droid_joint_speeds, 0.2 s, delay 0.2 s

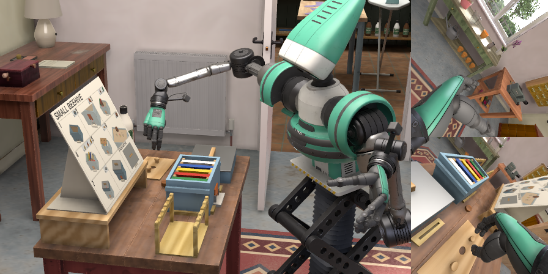R joints 40 97 -46 86 135 -62 -89, 428 -503 106, 11 -5 -99, 44 90 0, 27, tips 15 26 124, 23 67 126, 6 68 126, -10 40 66, -21 39 60. L joints 1 24 65 143 37 -88 107, 356 537 334, 98 -5 -17, 2 -92 39, 96, tips 15 12 123, 21 -106 124, 4 -106 125, -13 -107 122, -28 -104 102. Torso joints 222. Base. Camera 1140 1511 952, -39 -85 -36, -91 41 0

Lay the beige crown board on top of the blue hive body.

[-0.07, -0.25, -0.06, -0.48, -0.01, -0.12, -0.15, 0.71, 0.000, 0.000, 0.000, 0.000, 0.000, 0.000, 0.000, 0.000, 0.000, 0.000, 0.000, 0.000, 0.000, 0.000, 0.000, 0.00, 0.00, 0.01, 0.00, 0.01, 0.00, -0.01, 0.00, 0.000, 0.000, 0.000, 0.000, 0.000, 0.000, 0.000, 0.000, 0.000, 0.000, 0.000, 0.000, 0.000, 0.000, 0.000, 0.000, 0.000, 0.000, 0.00]
